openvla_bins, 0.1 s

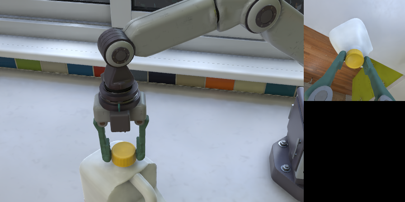R -53 94 683, 1 81 59, 100 -4 4, 46. Camera 778, 0 -79 -61

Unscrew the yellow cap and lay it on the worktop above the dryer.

128 128 128 127 94 102 92
